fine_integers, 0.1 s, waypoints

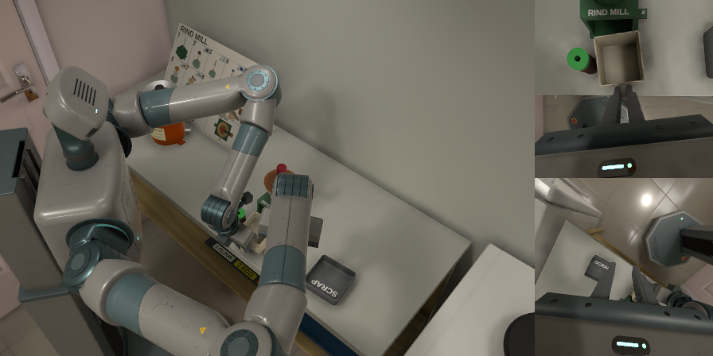R 475 -224 254, 1 5 -100, -90 43 2, 37. L 399 -6 41, 25 23 -94, 69 -72 0, 12. Base. Camera 303 -850 1217, 13 68 -72, 98 -20 0
47537,-22387,25373,-16562,26272,659,3658,39948,-566,4067,-27602,-11074,-4850,1226,0,0,0

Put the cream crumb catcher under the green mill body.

47565,-22381,25357,-16595,26266,569,3658,40286,65,3755,-27567,-11088,-4886,0,21,1,-7
